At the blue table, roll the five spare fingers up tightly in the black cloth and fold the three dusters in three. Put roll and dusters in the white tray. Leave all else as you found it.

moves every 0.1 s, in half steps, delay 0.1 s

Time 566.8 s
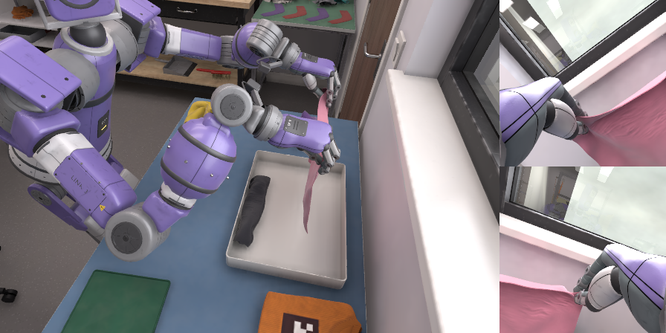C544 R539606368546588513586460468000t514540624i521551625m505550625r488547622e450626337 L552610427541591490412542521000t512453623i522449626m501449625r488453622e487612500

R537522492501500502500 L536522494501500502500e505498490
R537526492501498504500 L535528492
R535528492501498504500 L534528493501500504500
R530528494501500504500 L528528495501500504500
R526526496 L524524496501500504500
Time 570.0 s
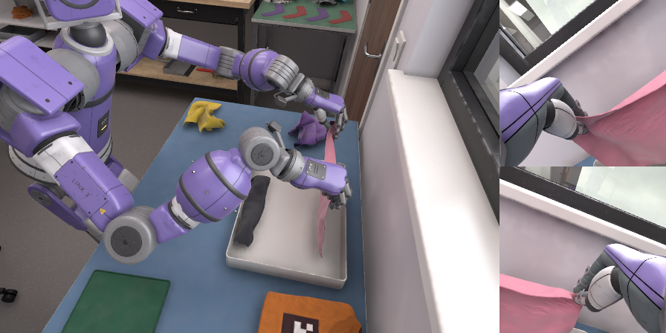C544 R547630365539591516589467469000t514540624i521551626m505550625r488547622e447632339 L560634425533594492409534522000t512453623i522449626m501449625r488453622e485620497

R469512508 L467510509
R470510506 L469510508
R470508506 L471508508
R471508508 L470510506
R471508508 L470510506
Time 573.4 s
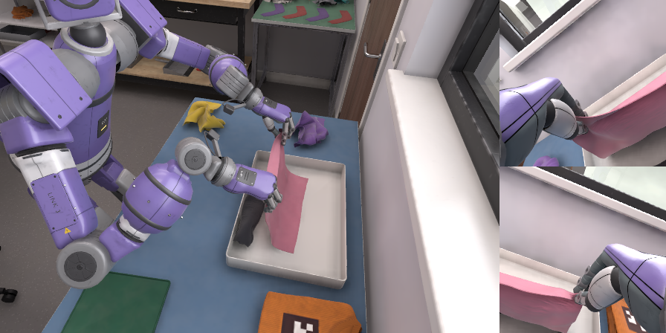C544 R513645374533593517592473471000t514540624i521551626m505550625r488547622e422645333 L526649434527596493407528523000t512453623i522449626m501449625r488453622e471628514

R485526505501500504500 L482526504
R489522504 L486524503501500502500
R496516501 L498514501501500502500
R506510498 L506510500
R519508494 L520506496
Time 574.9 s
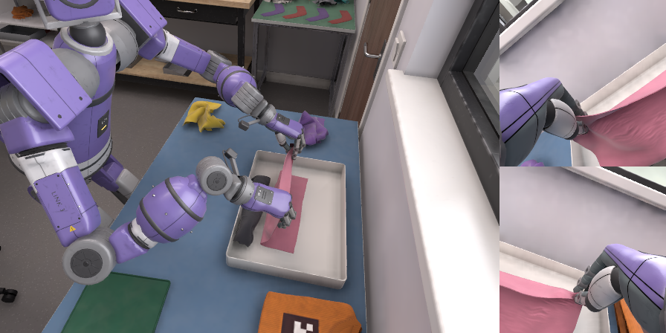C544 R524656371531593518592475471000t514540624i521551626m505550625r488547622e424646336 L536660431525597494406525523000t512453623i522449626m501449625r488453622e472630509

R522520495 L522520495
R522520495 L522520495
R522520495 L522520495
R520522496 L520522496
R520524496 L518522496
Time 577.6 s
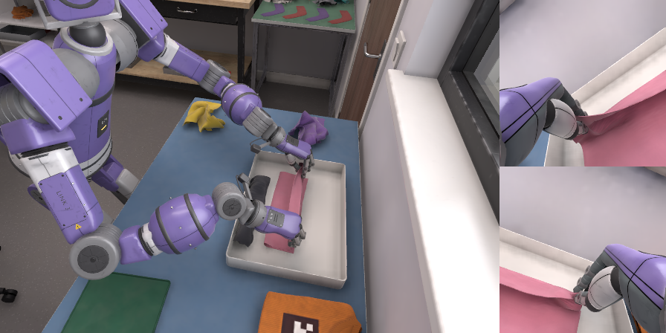C544 R531674369532593518592473471000t514540624i521551626m505550625r488547622e424649340 L545677429528596493407529523000t512453623i522449626m501449625r488453622e471636504

R480510504 L485506505
R482512504 L487506504499500496500
R483512506499502498500 L486506503498500494500
R484514503 L486508503498500494500
R484514503 L486508503500500494500
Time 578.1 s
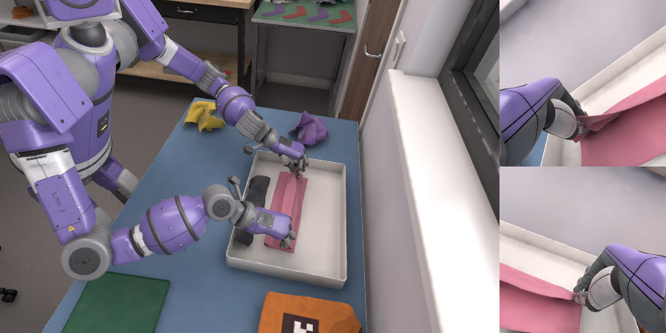C544 R526677371534593517591472470000t514540624i521551626m505550625r488547622e418652341 L541679430532594492408533522000t512453623i522449626m501449625r488453622e467638506

R484516503499500498500 L487508504500500494500
R487514504 L487510504498500494500
R487514504 L489508504497500492500
R489512504499500498500 L490508501498500494500
R492510501 L494506500499500496500
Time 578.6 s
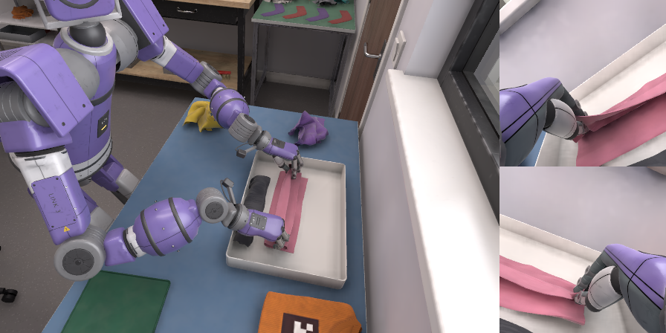C544 R522680372535592517591471470000t514540624i521551626m505550625r488547622e414653341 L538681431538592490411539522000t512453623i522449626m501449625r488453622e463641508

R496504499 L496506501
L498504501499500498500
hold
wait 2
R502498499 L502498499
R504494499 L502494499
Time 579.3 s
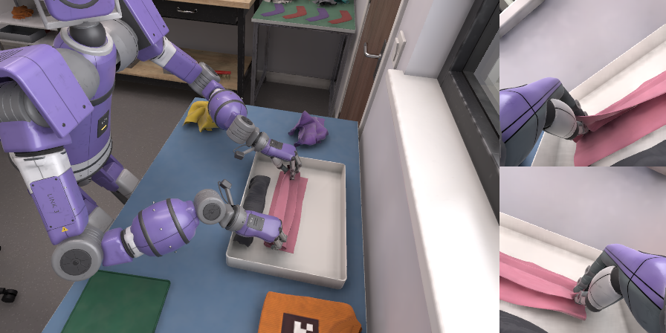C544 R521681372536592516591470470000t514540624i521551626m505550625r488547622e412654342 L537682431539591490411541522000t512453623i522449626m501449625r488453622e461642509

R506488498 L504490499501498502500
R510482499502500499500 L506486498501498504500e516488499
R514480497 L509484497501500504500
R514480497501500502500 L510484499502500506500
R516480497 L512486498502500506500
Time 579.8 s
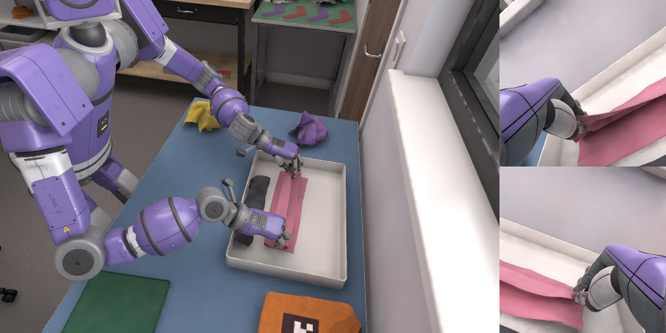C544 R523678371536592517591470470000t514540624i521551626m505550625r488547622e415653341 L539679431538592491410539521000t512453623i522449626m501449625r488453622e464640508

R518480496 L515484495502500506500
R520482496501500502500 L515486495502500506500
R522484495 L518486496502500506500
R522484495501500502500 L520488497503500508500
R523484494501500504500 L522488495503500508500
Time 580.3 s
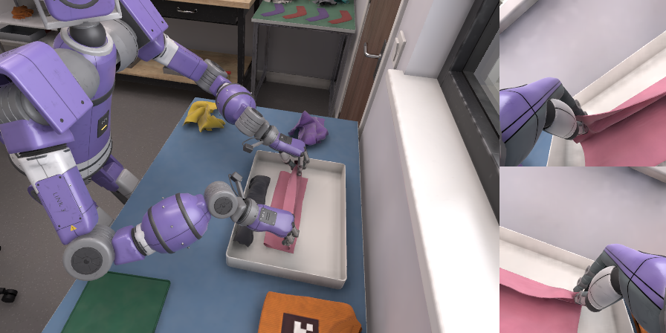C544 R528673370534592517591472470000t514540624i521551626m505550625r488547622e421651341 L542675430532594492408533522000t512453623i522449626m501449625r488453622e468637506

R525486494 L523490494503500508500
R525488494501500502500 L525490494500500506500
R525492494501500502500 L526492496500500506500
R527494493e524486496 L525496494
R527498493 L527498493
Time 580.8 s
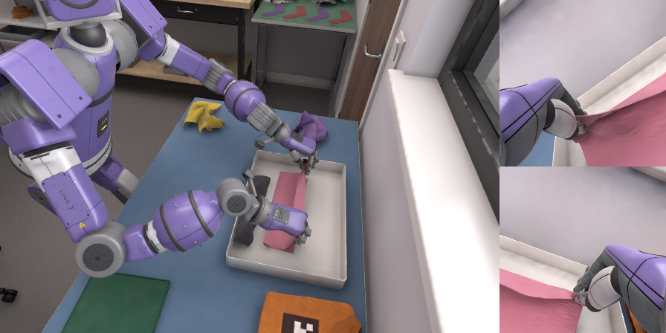C544 R535670368532593518592474470000t514540624i521551626m505550625r488547622e427648341 L548673428526596494406526523000t512453623i522449626m501449625r488453622e473634502

R531500492500500500500 L529502492
R530502494 L528502495
R523504494 L522504495
R511508496 L511508496
R500512500 L502512499
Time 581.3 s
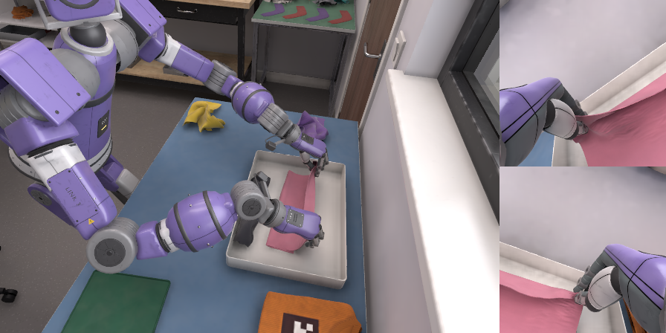C544 R542670367532593518592475470000t514540624i521551626m505550625r488547622e434645342 L555673427525597494406526523000t512453623i522449626m501449625r488453622e476633497

R492516503 L492518503
R491518503 L489520504
R491518503 L491518503
R492512501 L494512500
L496504501
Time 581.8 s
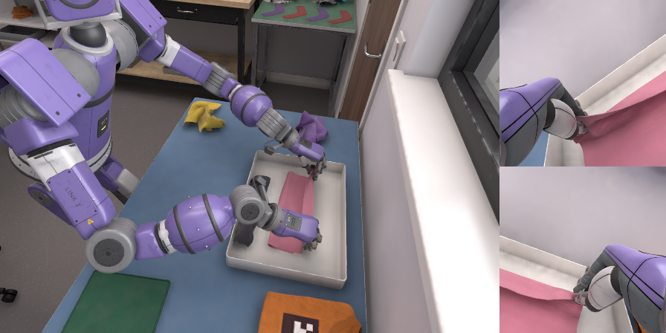C544 R541674367532593518592475470000t514540624i521551626m505550625r488547622e432647343 L554678427525597494406526523000t512453623i522449626m501449625r488453622e475635498

hold
hold
hold
hold
R498500501 L498500501
R494500502 L496500501e501496504
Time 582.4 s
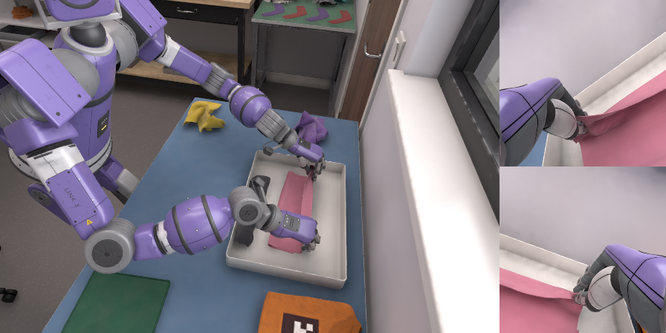C544 R540675367532593518592475470000t514540624i521551626m505550625r488547622e431647342 L554678427525596494406526523000t512453623i522449626m501449625r488453622e474636498

R489502504 L492500501e500496506
R487502504 L488500502501500497500
R482504504 L485502505501500496500
R480504504499500498500 L482502504499500496500
R478506505 L482502504499498496500
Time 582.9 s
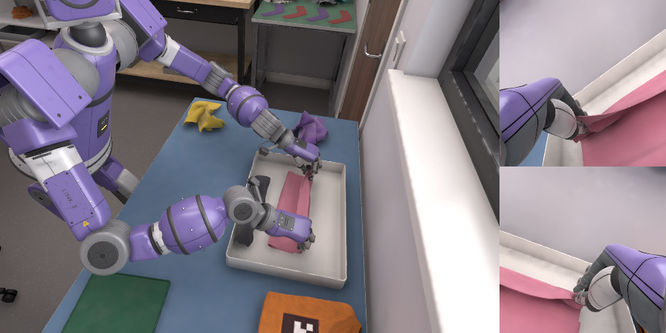C544 R537675368532593518592474470000t514540624i521551626m505550625r488547622e429648342 L551678428527596494407528523000t512453623i522449626m501449625r488453622e473636500

R478506505 L480502504499498496500
R480508504499500498500 L481504506499500496500
R481508506 L482502504499500496500
R481508506 L482504504499500496500
R480508504499500498500 L482504504498500494500
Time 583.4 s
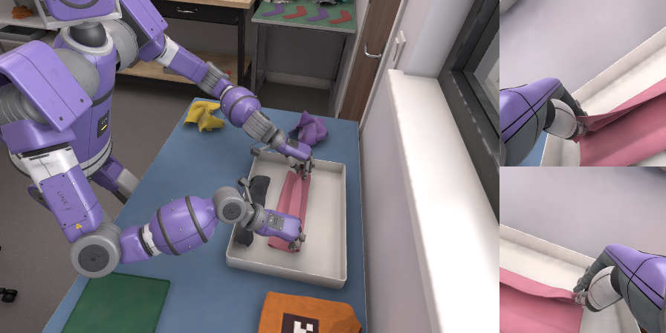C544 R531677370533593518591473470000t514540624i521551626m505550625r488547622e423651342 L546679429531595493408532522000t512453623i522449626m501449625r488453622e470638503

R480510504 L482506504498500494500
R480510504499502498500 L484506503500500494500
R480510504499502496500 L484506503499500492500
R480510504 L484506503497500492500
R482510504499500496500 L485508505498500494500
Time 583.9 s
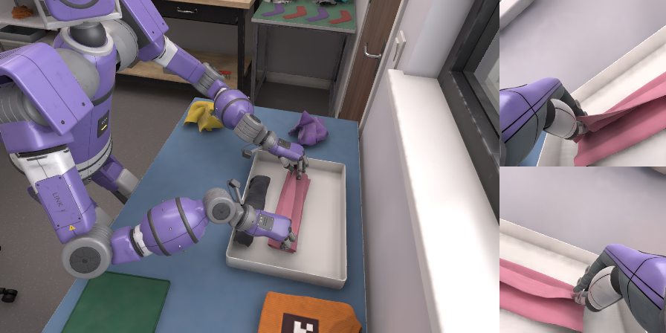C544 R526679371536592517591470470000t514540624i521551626m505550625r488547622e417653342 L542680430537593492410538522000t512453623i522449626m501449625r488453622e465640505

R486508503499502496500 L489506504500500494500
R490506501499502496500 L492506503500500494500
R492504503 L496502501
L498502501
hold
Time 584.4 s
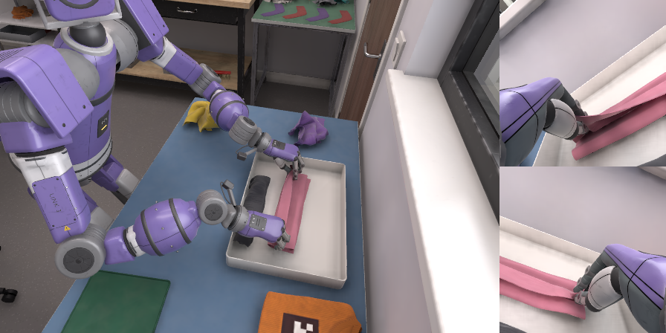C544 R523681371538591516589468469000t514540624i521551626m505550625r488547622e413655343 L540681431541591491412542522000t512453623i522449626m501449625r488453622e462642507

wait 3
R500502500 L498500501
L498500501499500498500
R498502501 L496500501e499498504
R496500501 L496500499497500499500e499498504
R494500502499500498500 L494502500497500497500e496500506
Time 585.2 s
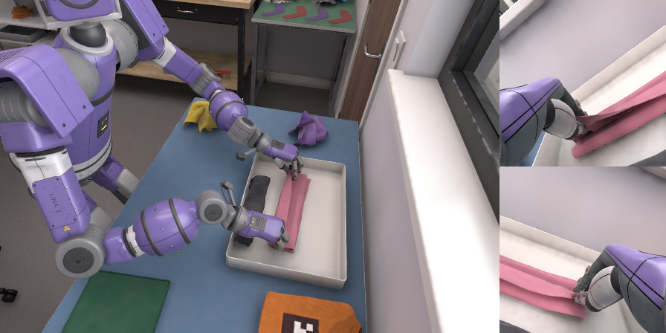C544 R523681371538591516589468469000t514540624i521551626m505550625r488547622e413655343 L539681431541591491412542522000t512453623i522449626m501449625r488453622e462642508

R494502502 L492502503499500496500e493502504
R494502500 L492500503499500496500
R496502499 L494500502
L496502501499500498500
R498500501
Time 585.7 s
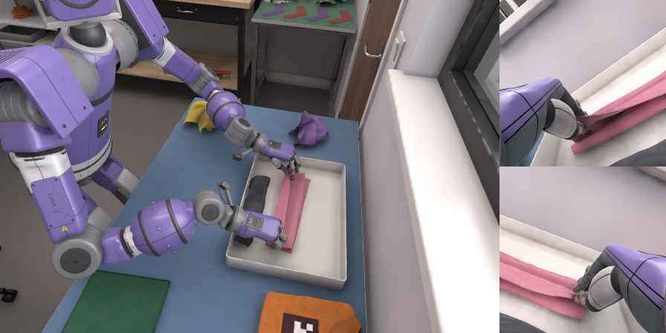C544 R522682372539591515589467469000t514540624i521551626m505550625r488547622e411655344 L537682431544589489413545521000t512453623i522449626m501449625r488453622e460642509

hold
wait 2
L498500501t507468482i497522489m503510495r499499500
R498500501t506536480 Lt505482492i498513494m503506497r499497500
R496498501t504528486i498484492m500494496r500503500 L496500501t503504500i499497499m502497500r500491500
R496498501503500501500t502512496i499495497m500500499r500506500 L496498499501500502500t503506501i499498500m502499500r500495500
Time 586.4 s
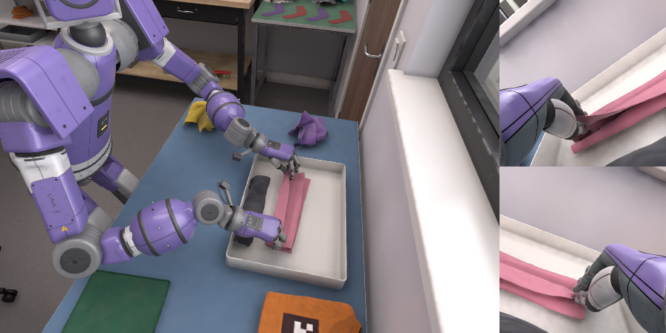C544 R521682372539591515589467469000t514540624i521551626m505550625r488547622e411655344 L537682431544589489413545521000t512453623i522449626m502449625r487452622e460642509

R496496499t501495500i500510500m499510500r500512500 L494498500t504513501i500493499m501494499r500492500
R494496500501500502500t501498501i500504500m500505501r500506500 L492498501501500502500t504510501i500497499m502498499r500497500
R492496501501498504500t502491501i500509500m500509501r500508500e503494489 L492498503501500502500t502510501i500492500m501493500r500493500
R494496502t501495501i500503500m500503501r500503500e503494489 L494496502501500502500t500503500i500496500m500497500r500496500
R496496501501500502500t500492500i500507500m500507500r500508500e502496493 L494496502501500504500t499506500i500493500m499492500r500492500
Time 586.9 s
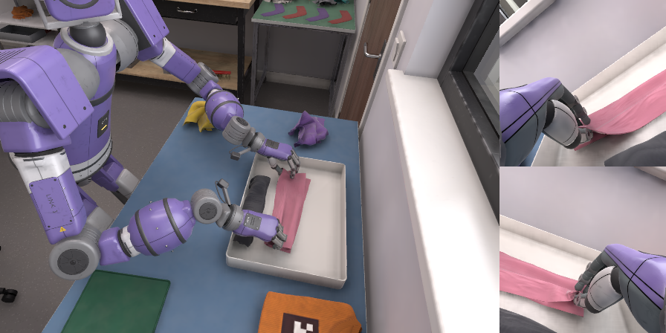C544 R520681372537591517590469469007t515536624i521558625m504558625r488558622e410655342 L535681431543590489413544521009t516466624i521442625m505442625r487442622e460642510

R496496501501500502500t500498500i500501500m500501500r500502500 L494498502t499502500i500498500m500497500r500497500
R496496499t500495500i500505500m500505500r500505500 L494498502501500502500t499507500i500493500m500493500r500493500
R496496499501498504500t500498500i500502500m500502500r500502500 L494498502501500502500t500503500i500497500m500498500r500497500
R496496499t500496500i500504500m500504500r500504500 L496496501501500504500t500505500i500495500m500495500r500494500
R498494501499500503500t500498500i500501500m500501500r500502500 L496496501t500502500i500498500m500498500r500497500
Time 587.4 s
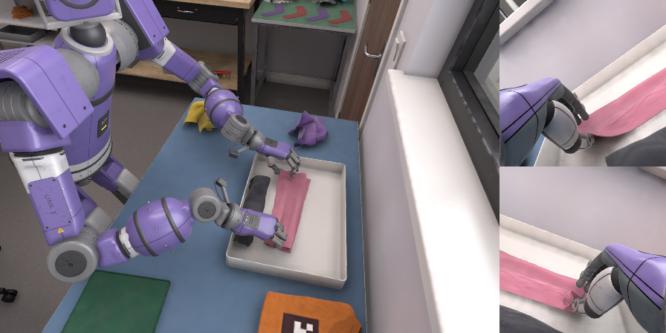C544 R518680372535592518591471470021t515529625i521565625m504565625r488565622e411654340 L534681432541591490412542521025t515473624i521433625m504434625r487433622e460642511

R498496501499500503500t500497500i500503500m500503500r500503500 L496498501501500502500t500504500i500496500m500496500r500496500
R498496501501500504500i500502500m500502500 L494498500501500502500
R497496499t500498500i500502500m500502500r500502500 L496496499501500502500m500497500r500498500
R497494499501498502500t500498500m500502500r500502500 L496496501501500504500
R497496499501498502500i500501500m500501500 Lt500501500
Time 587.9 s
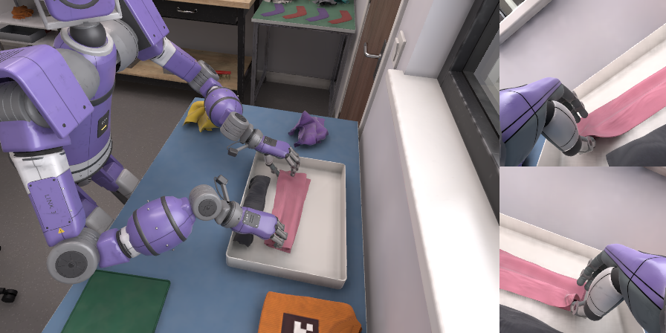C544 R518678372533593518592473470028t515526624i521568625m504568625r488569622e411653340 L532680432539592491411540522033t515477624i521429625m504429625r487428622e460641511

R497496499501500502500 L498498501i500499500
hold
R500498500 L498500501499500503500
hold
hold
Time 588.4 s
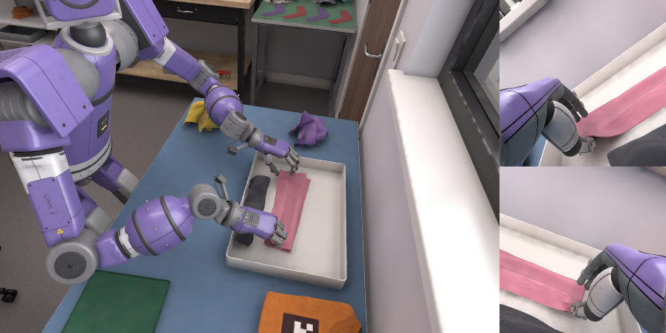C544 R517678372532593519592475470030t515524624i521569625m504569625r488570622e411653339 L532679432537593491410538522035t515478624i521428625m504428625r487428622e460640511

R500498500499500503500t500499500i500501500m500501500 L498496501t500501500r500499500
R498494501t500498500i500502500m500502500r500502500 L496492501503500501500t500502500i500499500m500499500r500498500
R494486502496500501500t500497500i500503500m500503500r500503500 L494486502503500503500
R490480501494500502500r500502500 L491480503502500506500t500502500i500498500m500498500r500498500
R490476501494498502500t500497500i500503500m500503500r500503500 L489476504503500508500
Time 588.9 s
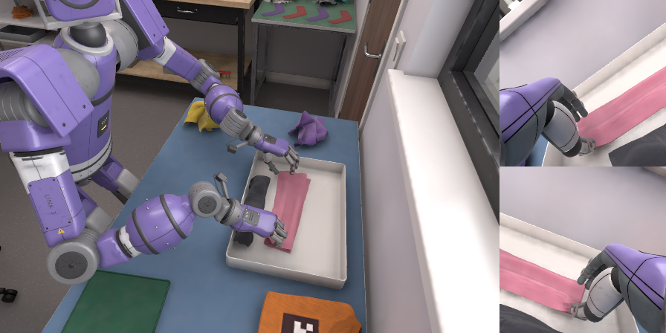C544 R517676372531594517592475471033t515523624i521571625m504571626r488572622e412652339 L531678433535593492409536522037t515479624i521427625m504427625r487426622e461640512

R488474502494498502500 L487472506503502508500
R488474502494500502500 L487470504503502508500
R488474502 L489470504502500506500
R485472501496500501500 L489468506502498506500e513482508
R485472501496500501500 L489468506
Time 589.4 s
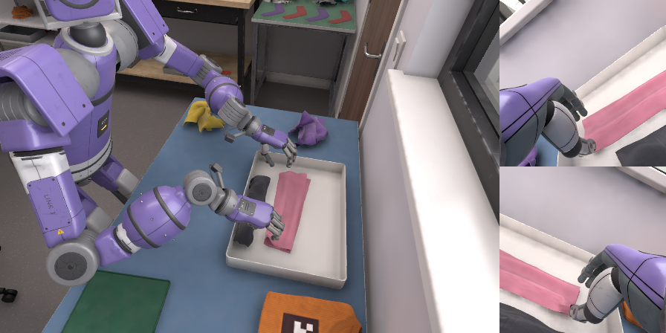C544 R513669372529595513593475472039t515520624i521574625m504574626r487575622e413651337 L527670434529595493408530523039t514480624i521426625m504426625r487425622e463637514

R486472503 L489468506499500504500
R486472503498500501500 L489470506499500504500
R487474500 L491472503501500504500
R489480499498500501500 L492476503
R492486501 L494482502
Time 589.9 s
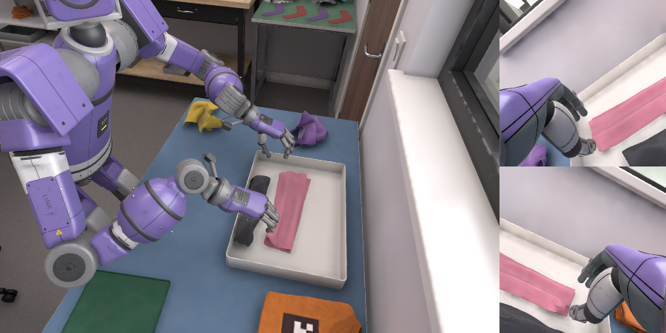C544 R509662373529595511593475473039t515520624i521574625m504574626r487575622e413650336 L524662435526596494406527523039t514480624i521426625m504426625r487425622e465633516

R496490501 L497490503
R498494501
hold
hold
hold
B500503500
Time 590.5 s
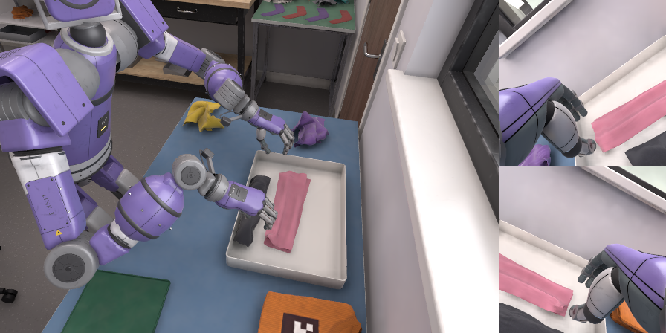C544 R508660373529595510593475473039t515520624i521574625m504574626r487575622e414650335 L524660436526596494406526523039t514480624i521426625m504426625r487425622e465632516

B500507500
B500512500
L501500502 B500517500
B500522500
B500526500
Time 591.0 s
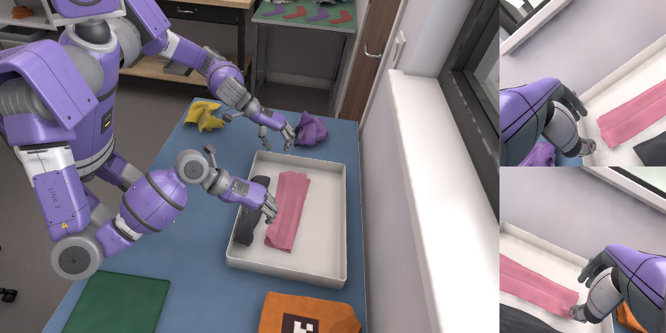C544 R510660378529595510593475473039t515520624i521574625m504574626r487575622e415650340 L525660441526596494406526523039t514480624i521426625m504426625r487425622e467632521

B500529500
B500532499
B500535499
B500537500
B500538500
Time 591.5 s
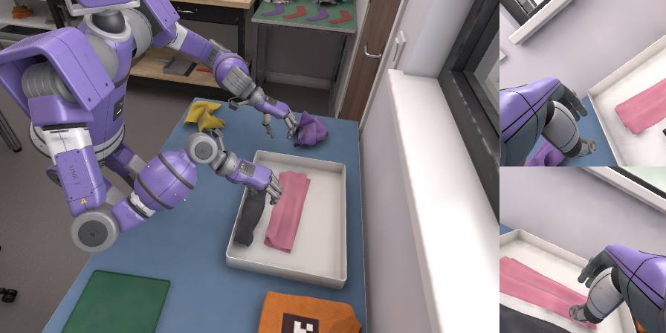C544 R513660394529595510593475473039t515520624i521574625m504574626r487575622e418650355 L529660457526596494406526523039t514480624i521426625m504426625r487425622e470632536

B500537500
B500537500
B500536500
B500535499
B500531499
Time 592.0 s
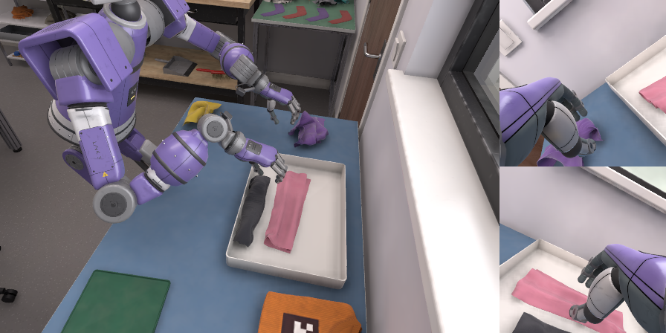C544 R518660414529595510593475473039t515520624i521574625m504574626r487575622e423650375 L533660477526596494406526523039t514480624i521426625m504426625r487425622e475632556

B500528500
B500524500
B500520500
B500516500
B500512500
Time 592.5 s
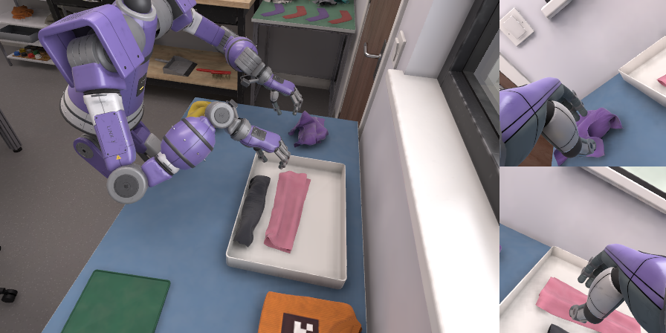C544 R521660427529595510593475473039t515520624i521574625m504574626r487575622e426650389 L537660490526596494406526523039t514480624i521426625m504426625r487425622e478632569

B500506500
hold
hold
hold
hold
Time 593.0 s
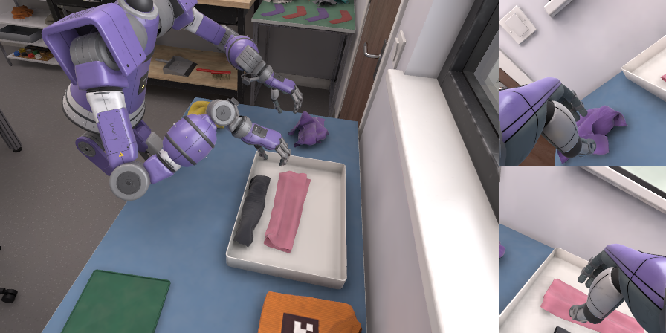C544 R521660429529595510593475473039t515520624i521574625m504574626r487575622e427650392 L537660492526596494406526523039t514480624i521426625m504426625r487425622e479632573

hold
R500498500 L500498500
hold
Re510512499 L500498500e506510500
R500498500e516522497 Le510520499
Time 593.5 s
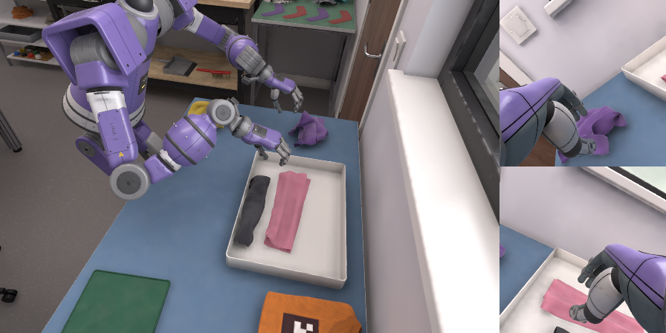C544 R521659429529595510593475473039t515520624i521574625m504574626r487575622e427650392 L537659492526596494406526523039t514480624i521426625m504426625r487425622e479632573

Re520528497 Le514524497
Re522528497 L502494499e516524499
Re525530498 Le516528497
Re527532498 Le518530496
Re528532497 Le520530496
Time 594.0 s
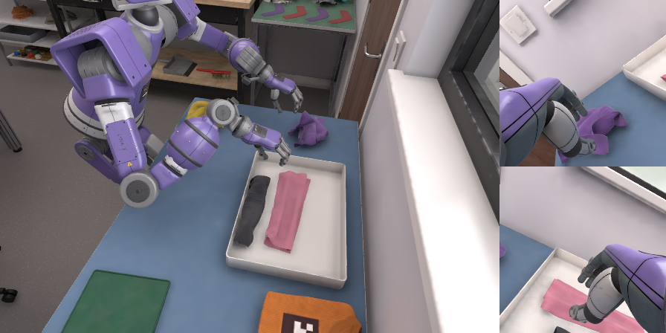C544 R521659429529595510593475473039t515520624i521574625m504574626r487575622e432657391 L537659492526596494406526523039t514480624i521426625m504426625r487425622e483638572

Re531532498 Le519530494
Re531530498 Le519530494
R500500500e531530498 L500500500e519528494
Re527526499 Le517524494
Re523522501 Le515522493
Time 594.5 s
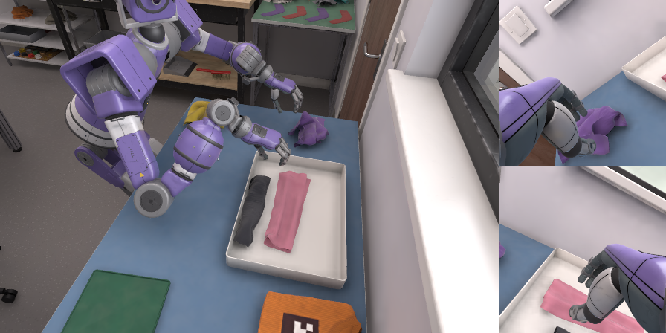C544 R521660429529595510593475473039t515520624i521574625m504574626r487575622e440665391 L537660492526596494406526523039t514480624i521426625m504426625r487425622e488646571

Re519516500 L500500500e511516494
R500502500e515512499 L500502500e509512497
R500502500e508508499 L500502500e506508498
hold
hold
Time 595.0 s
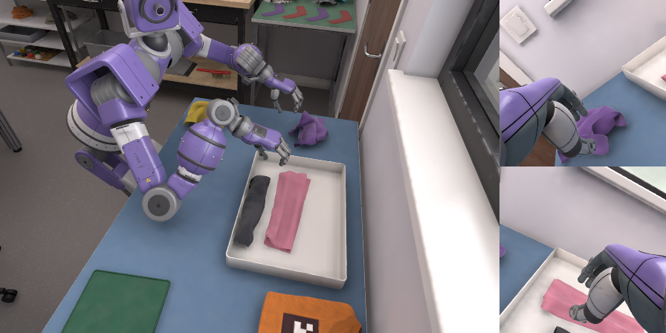C544 R521659429529595510593475473039t515520624i521574625m504574626r487575622e444669391 L537660492526596494406526523039t514480624i521426625m504426625r487425622e491650569

hold
L500502500
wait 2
R501502504 L503500503500502500500
R503500509 L506500506501506502500
R506500517 L512502511501510502500
R508500523 L518502515501514502500
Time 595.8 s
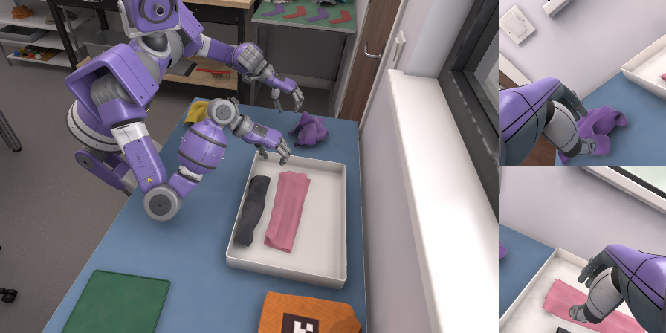C544 R522660430529595510593475473039t515520624i521574625m504574626r487575622e445670391 L538659493525597494407526526039t514480624i521426625m504426625r487425622e490650571

R509500527 L521500520501518504500
R510502530 L524500522501520504500
R511502532 L525500523501520504500
R511502532i500499500m500499500r500499500 L524502522501520504500t501499500r500501500
R511502532 L524502522501520504500t501500500
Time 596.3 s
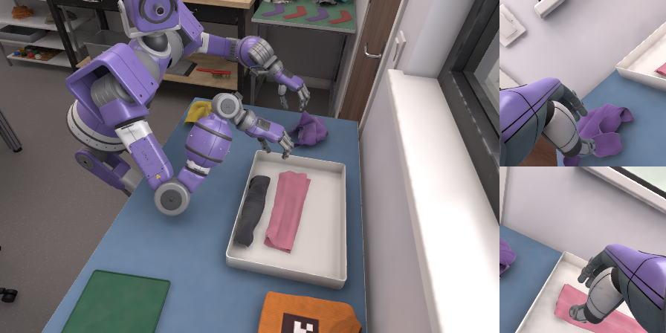C544 R524660438529595510593475473039t515520624i521574625m504574626r487575622e450670397 L544660498520598491412522542039t514480624i521426625m504426625r487425622e487645578

R513502532 L524502522501520504500
R510500530 L523500520501520502500
R510500530t500501500 L523500518501520502500
R510502530 L523500518501520502500t500495500i500502500m500501500
R511502532 L523502520501520504500t499500500i500499500m500499500
